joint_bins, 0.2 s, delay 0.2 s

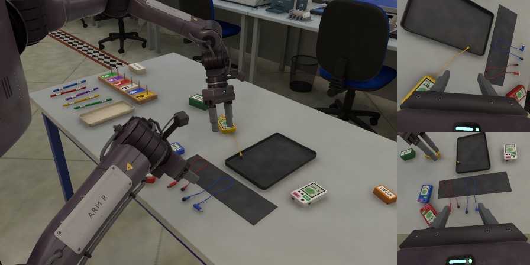R joints 42 7 -68 98 -51 -50 -96, 412 205 113, 32 56 -77, 77 -62 -13, 69. L joints 91 73 -117 69 -54 31 -118, 492 492 73, 18 -37 -91, -52 -82 23, 68. Torso joints 758. Camera 530 -456 636, -10 84 -53, 99 12 0

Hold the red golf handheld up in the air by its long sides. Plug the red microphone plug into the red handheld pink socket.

132 127 121 131 122 139 115 159 123 137 139 158 123 119 192 76 128
